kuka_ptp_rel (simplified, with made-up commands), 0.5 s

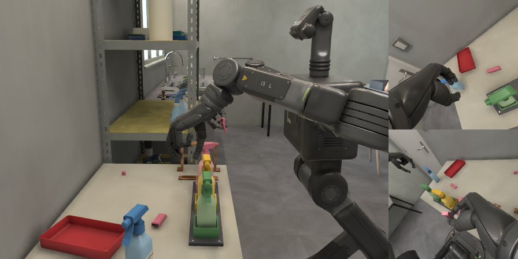R joints 122 70 -123 130 128 -34 43, 316 -99 256, -48 70 -52, 87 37 -32, 0, tips 16 38 124, 16 56 125, 6 44 66, -10 41 59, -21 41 54. L joints 137 76 -117 122 81 -72 47, 428 329 291, 0 0 -100, -100 0 0, 27, tips 15 -26 125, 24 -68 126, 6 -68 125, -10 -41 66, -21 -39 59. Torso joints 295. Base. Camera 389 1098 564, 3 -96 -26, -100 -3 0

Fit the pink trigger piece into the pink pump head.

R: PTP_REL {A1 -12.82, A2 1.76, A3 -2.05, A4 1.16, A5 -8.48, A6 7.64, A7 -4.96}
R: SET_middle({middle_x 0.0, middle_y -0.3, middle_z 1.4})
L: PTP_REL {A1 0.36, A2 -0.04, A3 0.24, A4 -0.25, A5 0.44, A6 -0.32, A7 -0.31}
SET_torso({t1 -3.1})
